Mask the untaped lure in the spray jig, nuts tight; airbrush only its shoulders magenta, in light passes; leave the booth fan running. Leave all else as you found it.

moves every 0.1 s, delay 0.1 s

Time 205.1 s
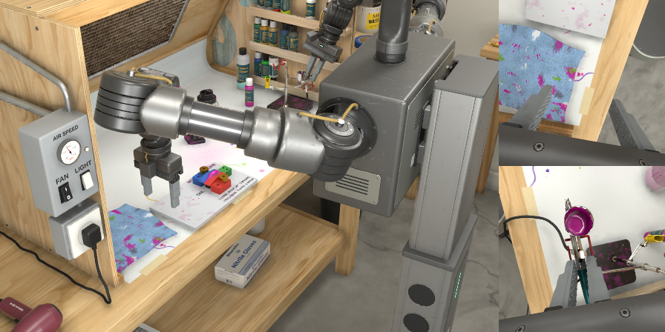C531 R548711723464593491421474556014e633644714 L448718568500600500581500442075e446625512

hold
R500500500500500500511
hold
hold
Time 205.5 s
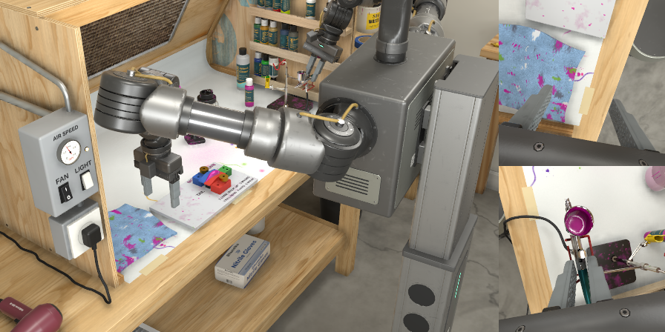C531 R548711723464593491421474556023e633644714 L448718568500600500581500442075e446625512

hold
hold
hold
R504489501
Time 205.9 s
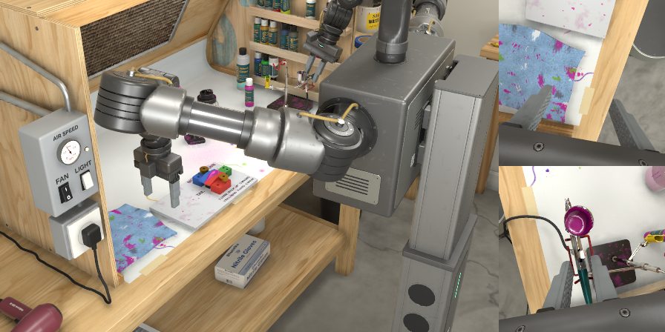C531 R548711723464593491421474556025e633644714 L448718568500600500581500442075e446625512

R508479501500500500503
R509472500
R507471496500500500518
R500469488500501500500
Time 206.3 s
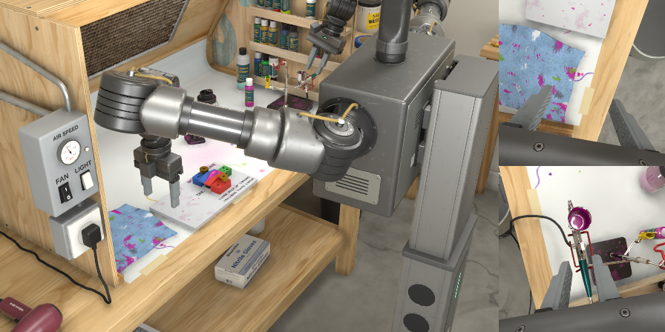C531 R551703723463593491421474556035e635643713 L448718568500600500581500442075e446625512

R492466480499501501517e496487500
R487465475e493481501
R487465474499500501508e491481501
R490473479
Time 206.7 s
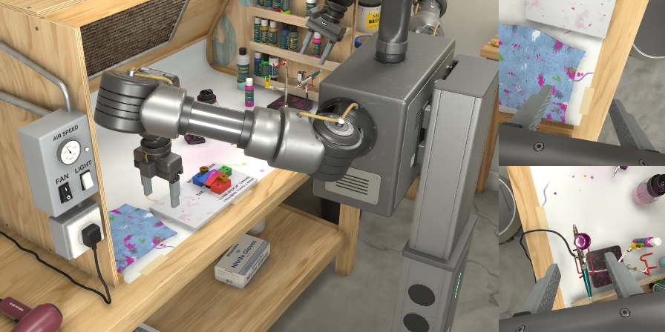C531 R547688714462592491422473557065e633637713 L448718568500600500581500442075e446625512

R493482486
R497491493499500500500
hold
hold
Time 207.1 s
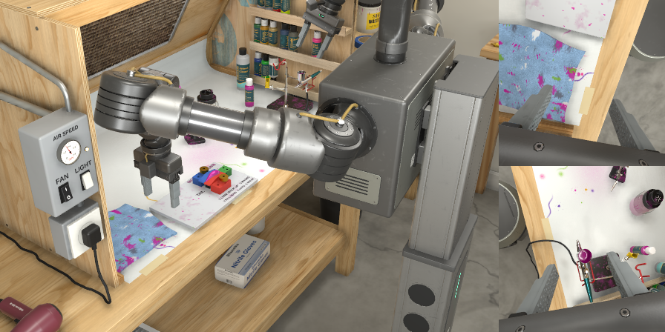C531 R546683710462592490422474557065e631634714 L448718568500600500581500442075e446625512

hold
hold
hold
hold
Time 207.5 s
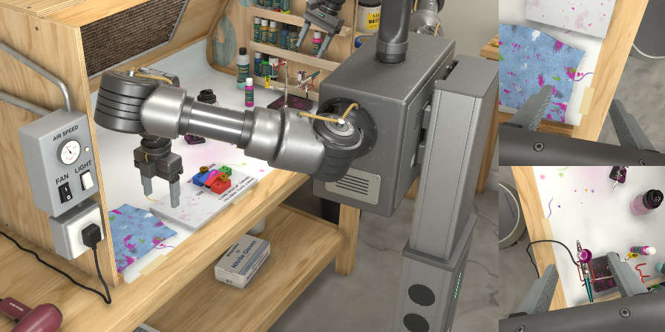C531 R546683710462592490422474557065e631634714 L448718568500600500581500442075e446625512

hold
hold
hold
hold
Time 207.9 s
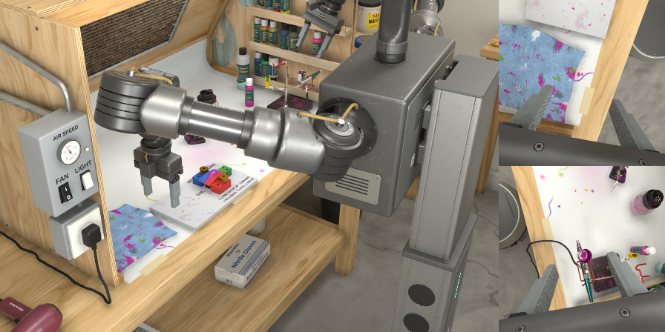C531 R546683710462592490422474557065e631634714 L448718568500600500581500442075e446625512

hold
hold
hold
hold
